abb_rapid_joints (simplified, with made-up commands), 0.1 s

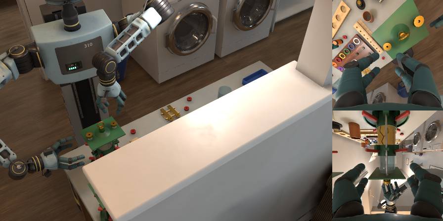R joints 86 61 -119 89 -1 67 -31, 431 -155 183, -15 97 -21, -99 -15 0, 94, tips 19 -55 131, 19 55 132, -19 55 132, -19 -55 132. L joints 137 19 -118 106 -49 72 -52, 389 31 309, 0 0 -100, -52 -85 0, 34, tips 19 25 131, 19 -25 131, -19 -25 131, -19 25 131. Torso joints 711. Base. Camera 1429 -202 1343, -64 29 -71, 42 91 -2
T_ROB_R: MoveAbsJ [86.0,61.1,-119.2,88.7,-1.0,66.9,-30.7], v10, fine, tool0;
T_ROB_R: g_MoveTo 93.9;
T_ROB_R: Set_thumb [18.6,-55.2,131.1];
T_ROB_R: Set_index [18.6,54.8,131.5];
T_ROB_R: Set_middle [-18.6,54.9,131.5];
T_ROB_R: Set_ring [-18.6,-54.8,131.5];
T_ROB_L: MoveAbsJ [137.0,18.8,-118.2,106.5,-48.6,72.3,-52.0], v10, fine, tool0;
T_ROB_L: g_MoveTo 34.1;
T_ROB_L: Set_thumb [18.6,25.2,131.1];
T_ROB_L: Set_index [18.6,-25.2,131.0];
T_ROB_L: Set_middle [-18.6,-25.2,131.0];
T_ROB_L: Set_ring [-18.6,25.2,131.0];
Set_torso [710.9];
Set_base [0.0,0.0,0.0];

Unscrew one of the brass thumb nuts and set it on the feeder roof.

T_ROB_R: MoveAbsJ [85.1,59.8,-118.8,90.0,-0.6,64.3,-31.0], v60, fine, tool0;
T_ROB_R: g_MoveTo 94.2;
T_ROB_R: Set_thumb [18.6,-54.7,131.0];
T_ROB_R: Set_index [18.6,55.2,131.4];
T_ROB_R: Set_middle [-18.6,55.2,131.4];
T_ROB_R: Set_ring [-18.6,-55.2,131.4];
T_ROB_L: MoveAbsJ [135.4,19.6,-117.2,106.4,-50.3,73.1,-58.9], v80, fine, tool0;
T_ROB_L: g_MoveTo 34.4;
T_ROB_L: Set_thumb [18.6,24.9,130.9];
T_ROB_L: Set_index [18.6,-25.6,131.1];
T_ROB_L: Set_middle [-18.6,-25.6,131.1];
T_ROB_L: Set_ring [-18.6,25.6,131.1];
Set_base [-0.2,-0.1,0.0];
